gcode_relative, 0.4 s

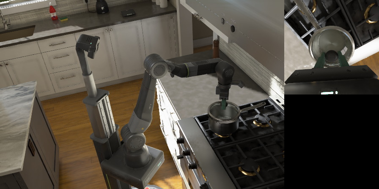R 441 376 193, 0 0 -100, 28 -96 0, 40. Camera 874 -911 1214, -51 66 -56, 84 53 -13

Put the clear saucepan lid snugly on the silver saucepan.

G91 G1 X-0.3 Y-0.3 Z-17.7 A0.0 B0.0 C0.0 S30.4
